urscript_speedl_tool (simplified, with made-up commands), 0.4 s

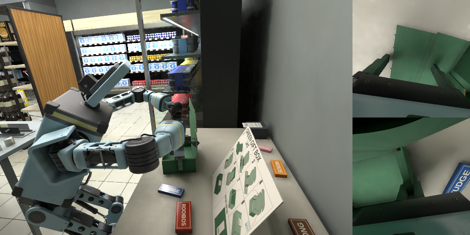R -21 565 810, 1 100 1, 2 1 -100, 13. L -34 588 1180, 0 100 -5, 3 -5 -100, 110. Base. Camera 604, -3 35 94, 100 7 0

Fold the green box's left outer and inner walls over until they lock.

right: speedl(in_tool([0.000, 0.000, 0.000, 0.00, 0.00, 0.00]), a=5)
right: rq_move(255)
left: speedl(in_tool([0.002, 0.056, -0.035, 0.00, 0.00, 0.00]), a=5)
left: rq_move(0)
set_base([0.000, 0.000, 0.000])
